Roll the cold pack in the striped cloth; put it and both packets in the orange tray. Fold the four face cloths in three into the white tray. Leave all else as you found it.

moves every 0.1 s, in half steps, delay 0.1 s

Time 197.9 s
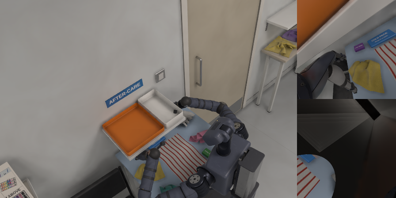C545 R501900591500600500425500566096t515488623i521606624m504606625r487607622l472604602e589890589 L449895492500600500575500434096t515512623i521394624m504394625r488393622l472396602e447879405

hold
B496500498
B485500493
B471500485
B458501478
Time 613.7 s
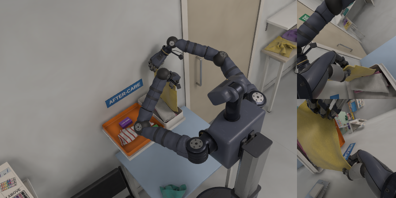C545 R477791599467589531432500427000t516542622i521558625m504555624r487552621l473554610e578768580 L503791555481596519429500429002t516460623i521443625m504443625r487448622l473446609e455794483

R489510491 L489510489
R487508489 L487508489
R485508487 L487508489
R485508487 L485508487
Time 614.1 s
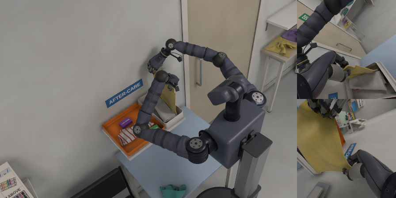C545 R474793597467589531432500427000t516542622i521558625m504555624r487552621l473554610e577769580 L500794553481596519429500429002t516460623i521443625m504443625r487448622l473446609e454797480

R485508487 L485508487
R485506487 L485506487
R485506487 L485506487
R485506487 L485506487
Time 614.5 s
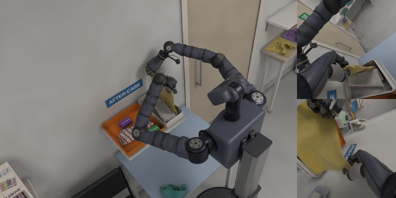C545 R471795594467589531432500427000t516542622i521558625m504555624r487552621l473554610e575769579 L497795550481596519429500429002t516460623i521443625m504443625r487448622l473446609e452799476

R485506487 L485506487
R483506487e487494491 L485506487
R483506487 L485506487
R485506487 L485506487
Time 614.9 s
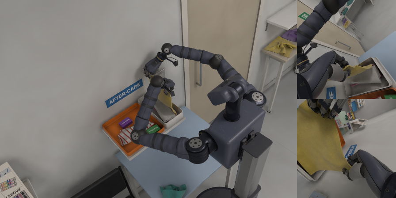C545 R467796591467589531432500427000t516542622i521558625m504555624r487552621l473554610e572769577 L493797547481596519429500429002t516460623i521443625m504443625r487448622l473446609e450800473

R487506487 L485506487
R487506487 L487506489
R489508489 L489508491
R491510491 L491508491
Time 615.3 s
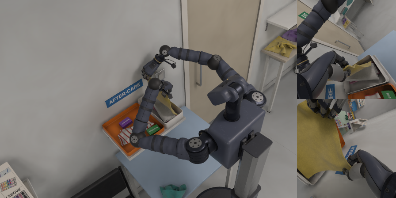C545 R464798588467589531432500427000t516542622i521558625m504555624r487552621l473554610e569770576 L490798544481596519429500429002t516460623i521443625m504443625r487448622l473446609e449802469

R490512493 L493510492e495502486
R490514493 L492514494e493504482
R492518494 L492518494
R494518494 L494518494
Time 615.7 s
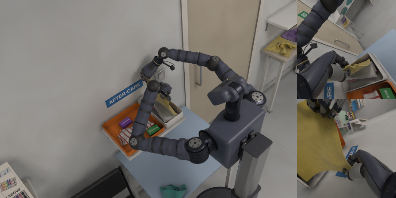C545 R462800587467589531432500427000t516542622i521558625m504555624r487552621l473554610e567771575 L488801543481596519429500429002t516460623i521443625m504443625r487448622l473446609e448803465

R494518496 L494516496
R496516496 L496516498
R498512498 L498512498
R500506500 L500506498
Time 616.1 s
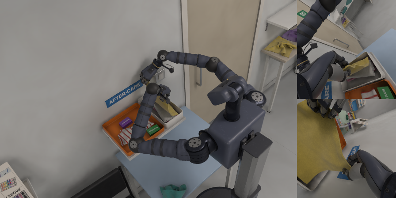C545 R461804586467589531432500427000t516542622i521558625m504555624r487552621l473554610e567773575 L487805542481596519429500429002t516460623i521443625m504443625r487448622l473446609e447805463

hold
hold
L500500500
R500500500
L502502500
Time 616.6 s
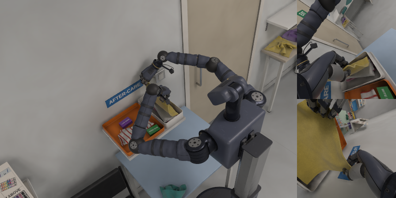C545 R460805586467589531432500427000t516542622i521558625m504555624r487552621l473554610e567773575 L487805542481596519429500429002t516460623i521443625m504443625r487448622l473446609e447806462

R502502500 L504502502
R504506502 L506504504
R508510504 L510508507
R510512507 L513512509
